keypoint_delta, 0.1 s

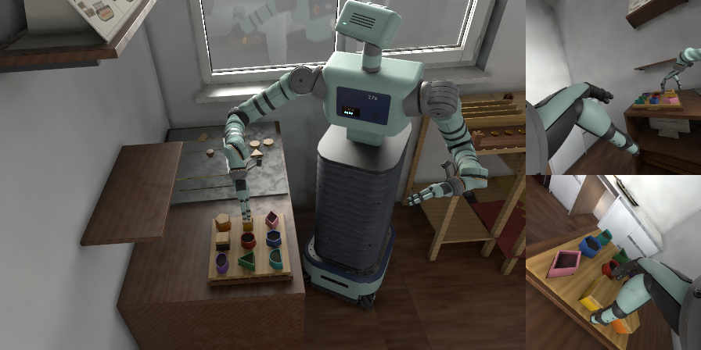R -110 905 928, 1 100 0, 8 0 -100, 73, tips 13 -3 104, 20 82 105, 6 82 105. L 441 842 878, -78 62 11, 52 53 67, 81, tips 13 10 103, 18 -89 104, 3 -90 105. Base. Camera 1005, -4 63 78, 100 6 0

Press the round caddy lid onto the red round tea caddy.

R492482546491499483511499517t500512501i500495501m500494500 L500500500 B500500500
